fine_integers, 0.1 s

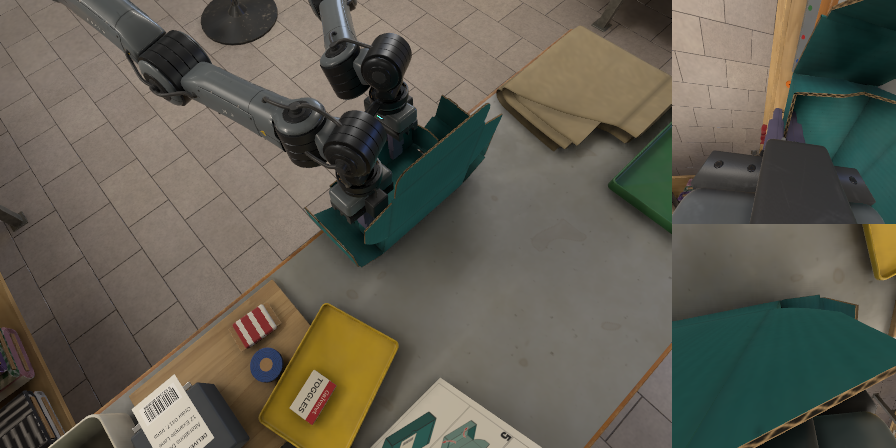R 713 -78 71, 12 0 -99, 1 -100 0, 0. L 617 85 28, 18 -1 -98, 98 1 18, 7. Base. Camera 929 -282 722, -35 22 -91, 65 76 -6
71302,-7842,7137,31355,131,1847,0,61695,8521,2845,21152,21304,1822,716,0,0,0

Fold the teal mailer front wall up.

70246,-7956,6785,31380,37,909,0,61711,8613,2155,22076,22228,165,0,12,-4,-2
